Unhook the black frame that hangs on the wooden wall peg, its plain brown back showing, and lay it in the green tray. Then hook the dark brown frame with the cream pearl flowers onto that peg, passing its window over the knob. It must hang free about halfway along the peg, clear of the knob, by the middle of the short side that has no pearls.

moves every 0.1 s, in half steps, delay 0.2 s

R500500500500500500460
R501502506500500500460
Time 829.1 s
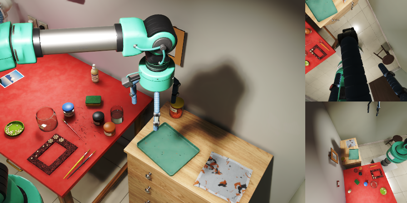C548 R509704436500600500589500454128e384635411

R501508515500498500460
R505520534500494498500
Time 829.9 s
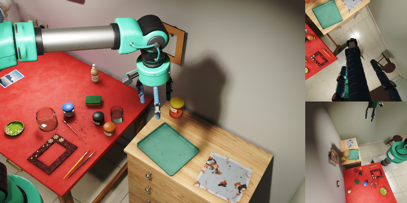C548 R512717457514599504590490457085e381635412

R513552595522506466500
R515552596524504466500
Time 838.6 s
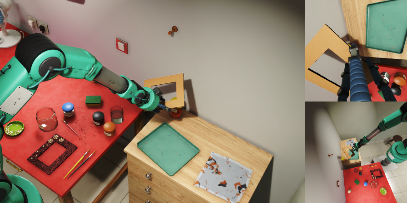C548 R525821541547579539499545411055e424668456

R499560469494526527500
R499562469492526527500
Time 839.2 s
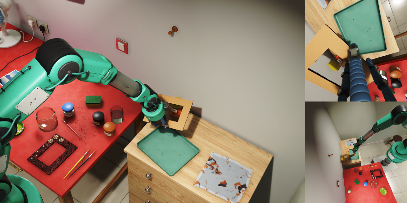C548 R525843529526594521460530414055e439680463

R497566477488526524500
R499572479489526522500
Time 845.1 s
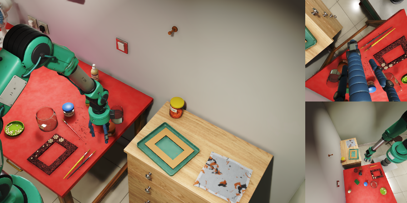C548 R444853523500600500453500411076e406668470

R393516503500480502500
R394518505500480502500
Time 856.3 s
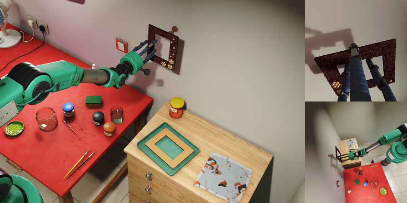C548 R510776607557500582461412527056e406702462

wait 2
R506498510
R514496522
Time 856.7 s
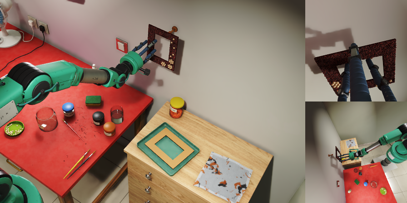C548 R509776607557500582461412527056e406702462

R524496538500500498500
R532494550
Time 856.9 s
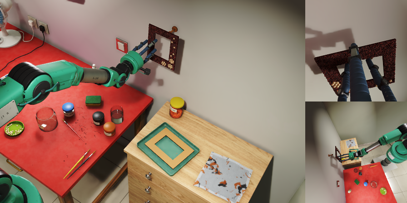C548 R510776609557500582461412527056e406702463

R538498558
R540498558
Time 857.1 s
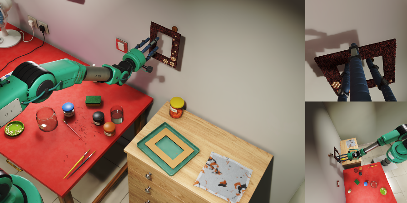C548 R513776613557500582461412527056e408704465

R536502549
R528508539
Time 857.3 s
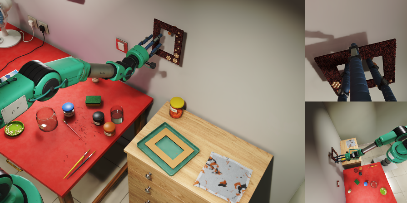C548 R519775621557500582460412527056e413708472

R517516524
R508522512
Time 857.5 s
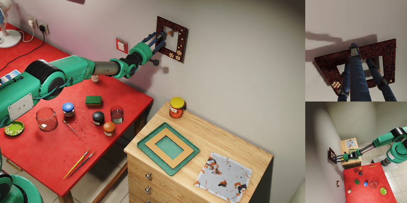C548 R521776625557500582460412527056e414710474

R502520502
R500516500
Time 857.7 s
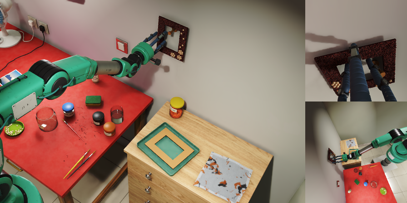C548 R523779627557500582460412527056e417713478

R500510500
hold
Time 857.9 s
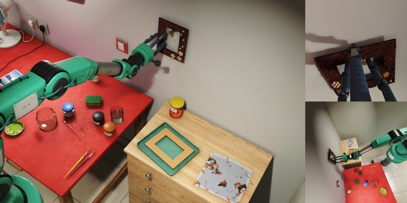C548 R523781627557500582460412527056e417714478

hold
R500500500502500500529
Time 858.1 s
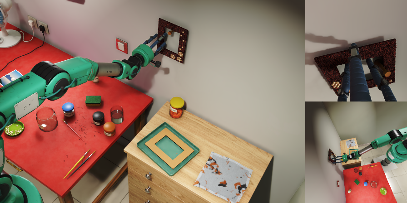C548 R523781627557499582460412527056e417714478

hold
hold
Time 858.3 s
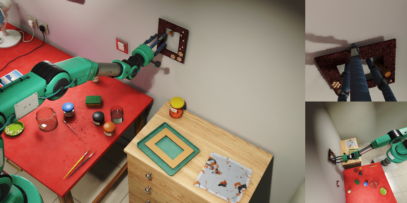C548 R523781627557499582460412527056e417715478

hold
hold
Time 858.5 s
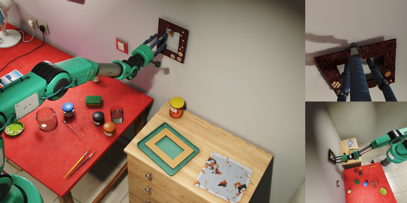C548 R523781627557499582460412526068e417715478

hold
hold
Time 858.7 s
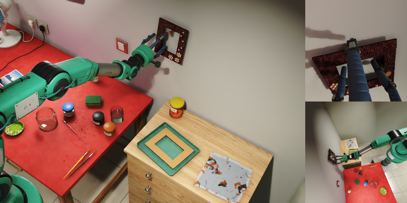C548 R523781627557499582460412526085e417715478

hold
hold
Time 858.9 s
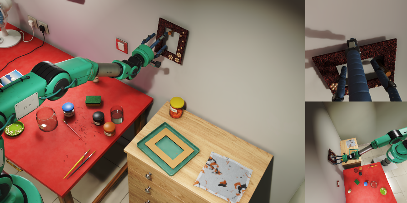C548 R523781627557499582460412526085e417715478

hold
R494500490
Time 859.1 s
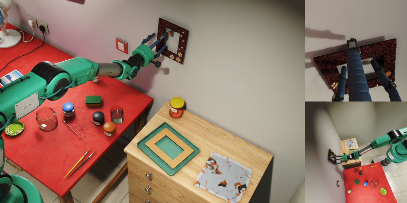C548 R523781627557499582460412526085e417715478

R484500478
R470498458
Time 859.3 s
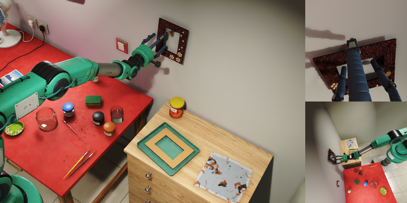C548 R523781627557499582460412526085e417714478

R458502441
R447498425e459464446
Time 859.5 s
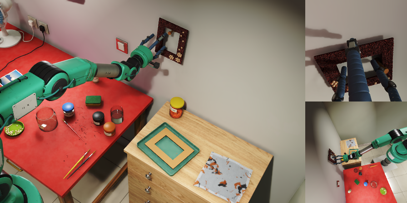C548 R520781623557499582460412526085e415712475

R441500415e453466436
R445500418
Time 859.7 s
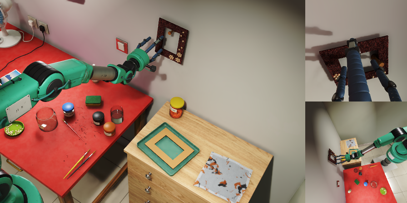C548 R514781615557499582460412526085e411708470

R454502432
R467502454
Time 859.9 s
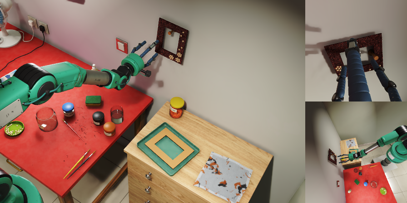C548 R509781608557499582460412526085e408706466

R480500471
R491498486
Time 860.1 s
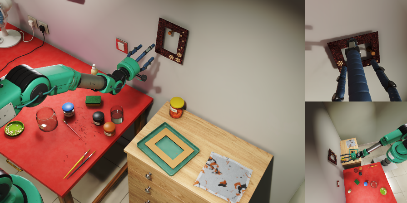C548 R504781600557499582460412526085e403702459

hold
hold
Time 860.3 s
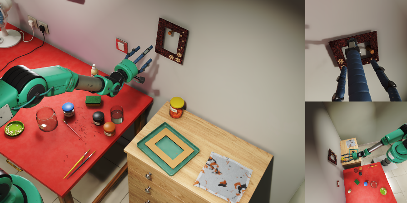C548 R503781599557499582460412526085e403702458

hold
R500500500
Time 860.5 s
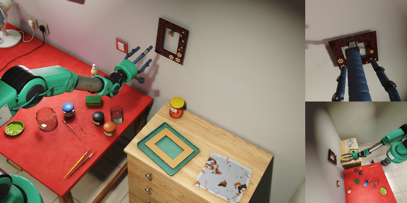C548 R503781599557499582460412526085e403701458

hold
Re508478512
hold
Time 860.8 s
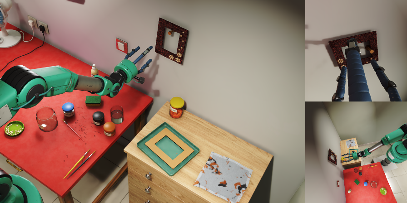C548 R503781599557499582460412526085e403701458

Re505484507
hold
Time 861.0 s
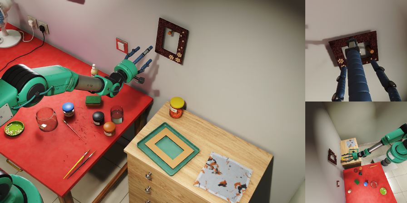C548 R503781599557499582460412526085e403700458

hold
hold
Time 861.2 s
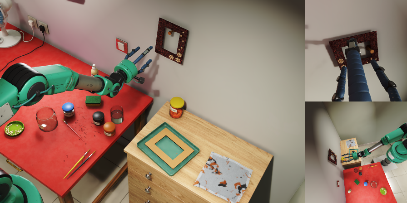C548 R503781599557499582460412526085e403699459

hold
hold
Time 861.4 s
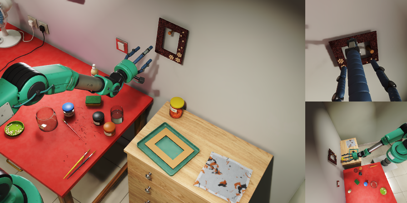C548 R503781599557499582460412526085e403699459

hold
hold
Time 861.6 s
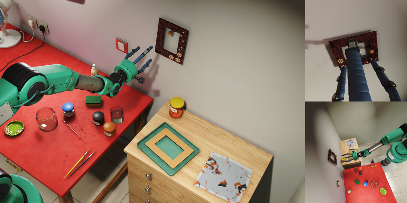C548 R503781599557499582460412526085e403700459

hold
hold
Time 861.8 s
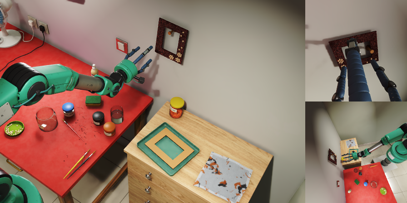C548 R503781599557499582460412526085e403700459

done
